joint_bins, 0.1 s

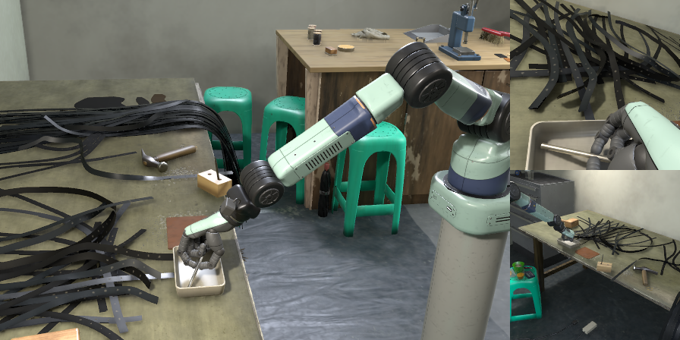R joints -26 66 -28 68 7 16 59, 772 101 22, 18 23 -96, 78 -62 0, 0, tips 18 36 106, 19 53 108, 6 44 68, -10 41 60, -21 40 55. Camera 1002 1201 767, -28 -87 -41, -96 29 3

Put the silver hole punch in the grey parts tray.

128 130 128 127 128 127 128 0 128 128 128 128 128 128 128 128 128 128 128 128 128 128 128
